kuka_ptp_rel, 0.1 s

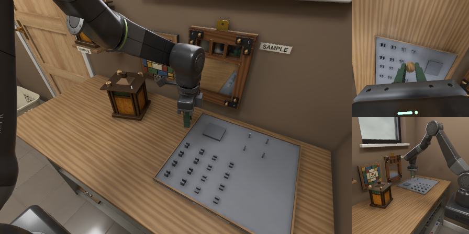R joints 6 45 76 -1 59 -114, 605 -128 167, 0 -1 -100, 95 30 -1, 24. Torso joints 521. Base. Camera 187 -341 596, 64 40 -66, 51 -86 -3

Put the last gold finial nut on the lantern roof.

PTP_REL {A1 -2.78, A2 -0.59, A3 -0.57, A4 0.13, A5 1.00, A6 -2.89}
GRIP(0.0)
